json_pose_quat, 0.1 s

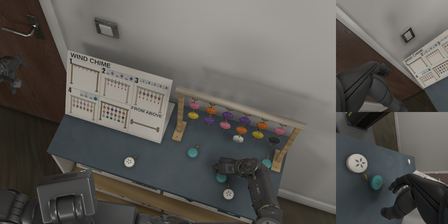R 443 -397 814, 53 0 -85, -21 97 -13, 43, tips 13 11 105, 20 67 106, 6 67 105, -8 34 55, -18 34 49. L 478 308 1237, 0 0 -100, -100 0 0, 81, tips 13 10 103, 18 -89 104, 3 -90 105, -11 -90 102, -24 -88 86. Base. Camera -169 -264 2455, 44 7 -90, 15 -99 0
{"right": {"position": [0.443, -0.397, 0.814], "rotation": [0.274, -0.119, 0.954, -0.036], "gripper": 0.043, "thumb": [0.013, 0.011, 0.105], "index": [0.020, 0.067, 0.106], "middle": [0.006, 0.067, 0.105], "ring": [-0.008, 0.034, 0.055], "little": [-0.018, 0.034, 0.049]}, "left": {"position": [0.478, 0.308, 1.237], "rotation": [0.001, 0.707, -0.707, -0.001], "gripper": 0.081, "thumb": [0.013, 0.010, 0.103], "index": [0.018, -0.089, 0.104], "middle": [0.003, -0.090, 0.105], "ring": [-0.011, -0.090, 0.102], "little": [-0.024, -0.088, 0.086]}, "base": [0.000, 0.000, 0.000]}

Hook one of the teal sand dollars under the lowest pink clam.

{"right": {"position": [0.421, -0.390, 0.812], "rotation": [0.171, -0.145, 0.975, -0.009], "thumb": [0.013, 0.012, 0.105]}}
